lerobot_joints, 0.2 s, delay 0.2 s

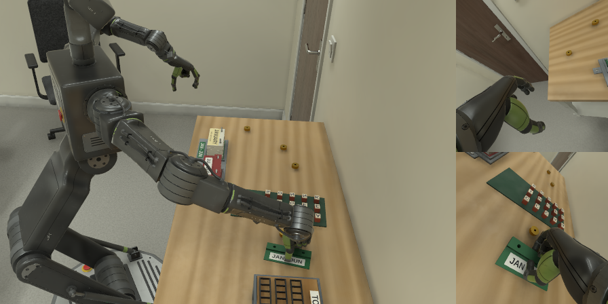R joints 89 81 -118 63 141 -58 -88, 402 -566 -3, -4 -6 -100, 66 75 -7, 12, tips 17 28 106, 17 66 107, 6 44 74, -10 40 66, -22 39 59. L joints 111 71 -111 130 61 -67 67, 433 260 145, 0 0 -100, -100 0 0, 73, tips 15 -3 124, 24 -90 125, 6 -90 125, -10 -40 66, -21 -39 59. Torso joints 420. Base. Camera -156 -1224 880, 40 74 -55, 89 -45 3
{"right_j1.pos": 89.3, "right_j2.pos": 80.7, "right_j3.pos": -117.5, "right_j4.pos": 62.7, "right_j5.pos": 140.6, "right_j6.pos": -57.9, "right_j7.pos": -87.5, "right_grip.pos": 12, "right_thumb_x.pos": 16.8, "right_thumb_y.pos": 27.8, "right_thumb_z.pos": 106.2, "right_index_x.pos": 17.5, "right_index_y.pos": 65.6, "right_index_z.pos": 107.3, "right_middle_x.pos": 6.2, "right_middle_y.pos": 43.7, "right_middle_z.pos": 74.1, "right_ring_x.pos": -9.9, "right_ring_y.pos": 40.4, "right_ring_z.pos": 65.8, "right_little_x.pos": -21.7, "right_little_y.pos": 39.0, "right_little_z.pos": 59.1, "left_j1.pos": 111.1, "left_j2.pos": 70.8, "left_j3.pos": -110.9, "left_j4.pos": 130.3, "left_j5.pos": 61.2, "left_j6.pos": -67.0, "left_j7.pos": 66.5, "left_grip.pos": 76, "left_thumb_x.pos": 14.6, "left_thumb_y.pos": -2.7, "left_thumb_z.pos": 124.2, "left_index_x.pos": 23.7, "left_index_y.pos": -90.4, "left_index_z.pos": 125.3, "left_middle_x.pos": 6.4, "left_middle_y.pos": -90.4, "left_middle_z.pos": 125.3, "left_ring_x.pos": -9.7, "left_ring_y.pos": -39.8, "left_ring_z.pos": 65.9, "left_little_x.pos": -21.2, "left_little_y.pos": -38.6, "left_little_z.pos": 59.2, "t1.pos": 420.0, "forward.pos": 0.0, "left.pos": 0.0, "turn_left.pos": 0.0}

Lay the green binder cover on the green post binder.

{"right_j1.pos": 88.9, "right_j2.pos": 80.6, "right_j3.pos": -117.7, "right_j4.pos": 62.6, "right_j5.pos": 140.6, "right_j6.pos": -57.7, "right_j7.pos": -87.7, "right_grip.pos": 0, "right_thumb_x.pos": 18.0, "right_thumb_y.pos": 34.5, "right_thumb_z.pos": 103.9, "right_index_x.pos": 19.1, "right_index_y.pos": 58.5, "right_index_z.pos": 105.0, "right_middle_x.pos": 6.2, "right_middle_y.pos": 43.7, "right_middle_z.pos": 71.1, "right_ring_x.pos": -9.9, "right_ring_y.pos": 40.4, "right_ring_z.pos": 62.8, "right_little_x.pos": -20.7, "right_little_y.pos": 39.0, "right_little_z.pos": 57.1, "left_j1.pos": 111.1, "left_j2.pos": 70.7, "left_j3.pos": -110.9, "left_j4.pos": 130.3, "left_j5.pos": 61.2, "left_j6.pos": -67.1, "left_j7.pos": 66.5, "left_grip.pos": 76, "left_thumb_x.pos": 14.7, "left_thumb_y.pos": -2.7, "left_thumb_z.pos": 124.2, "left_index_x.pos": 23.6, "left_index_y.pos": -91.2, "left_index_z.pos": 125.2, "left_middle_x.pos": 6.4, "left_middle_y.pos": -91.2, "left_middle_z.pos": 125.3, "left_ring_x.pos": -9.8, "left_ring_y.pos": -39.9, "left_ring_z.pos": 66.0, "left_little_x.pos": -20.9, "left_little_y.pos": -38.7, "left_little_z.pos": 58.8, "t1.pos": 420.0, "forward.pos": 0.0, "left.pos": 0.0, "turn_left.pos": 0.0}
